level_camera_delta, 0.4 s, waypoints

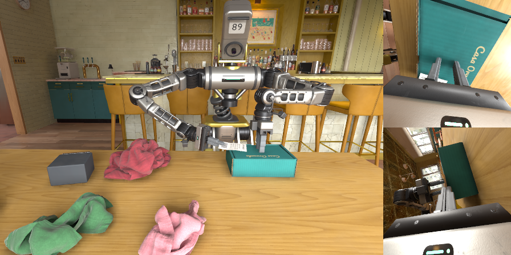R 126 322 831, 79 12 -60, -10 99 7, 0. L 278 317 779, 0 100 -2, -2 -2 -100, 30. Base. Camera 402, 0 28 96, 100 0 0

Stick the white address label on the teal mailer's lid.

R503490498501500503500 L500508500502500500501 B500500500
